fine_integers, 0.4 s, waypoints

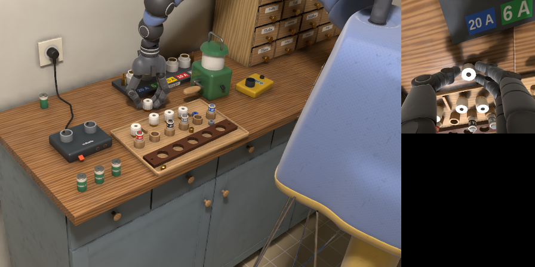R 697 32 893, 0 0 -100, -55 -83 0, 31, tips 0 -28 177, 15 24 178, -15 26 178. Camera -201 1221 1817, 41 -71 -57, -83 -55 9
69695,3194,89324,-30032,9064,-32,3083,0,-2834,17662,1517,2429,17819,-1517,2568,17799

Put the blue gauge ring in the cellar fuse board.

69676,3140,90739,-30030,9060,-31,3296,0,-2875,17667,1517,2678,17814,-1517,2665,17799
